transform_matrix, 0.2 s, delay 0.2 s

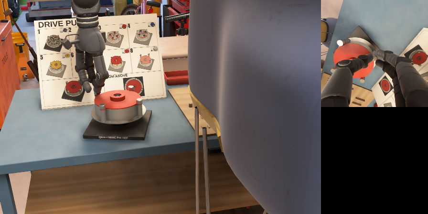R 647 286 120, 0 -1 -100, 93 37 0, 5, tips 0 -15 176, 15 13 178, -15 13 178. Camera -428 410 534, 87 -26 -42, -30 -95 -2
matrix: -0.370 0.929 -0.003 0.647 0.929 0.370 -0.006 0.286 -0.005 -0.005 -1.000 0.120; gripper: 0.005; thumb: 0.000 -0.015 0.176; index: 0.015 0.013 0.178; middle: -0.015 0.013 0.178

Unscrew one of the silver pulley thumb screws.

matrix: -0.365 0.931 -0.003 0.646 0.931 0.365 -0.008 0.285 -0.006 -0.006 -1.000 0.118; gripper: 0.000; thumb: 0.000 -0.011 0.176; index: 0.015 0.008 0.178; middle: -0.015 0.008 0.178
